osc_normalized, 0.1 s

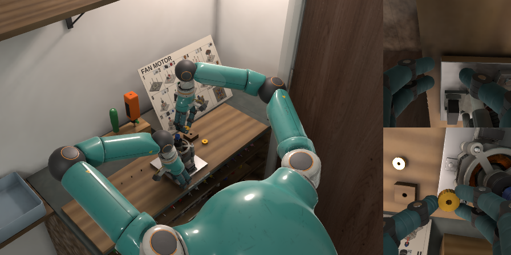R 539 -138 153, -1 2 -100, -39 92 2, 16, tips 0 -17 145, 12 16 146, -12 16 147. L 423 -29 42, 8 -27 -96, 98 19 2, 26, tips 0 22 145, 12 -21 146, -12 -22 146. Base. Camera -371 440 1046, 64 -42 -64, -56 -83 -1

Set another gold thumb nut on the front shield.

[0.015, 0.043, 0.015, 0.000, -0.002, -0.198, 0.98, 0.000, 0.000, 0.000, 0.000, 0.000, 0.000, 0.000, 0.000, 0.000, 0.000, 0.000, 0.000, 0.000, 0.000, 0.000, 0.45, 0.000, 0.000, 0.000, 0.000, 0.000, 0.000, 0.000, 0.000, 0.000, 0.000, 0.000, 0.000]
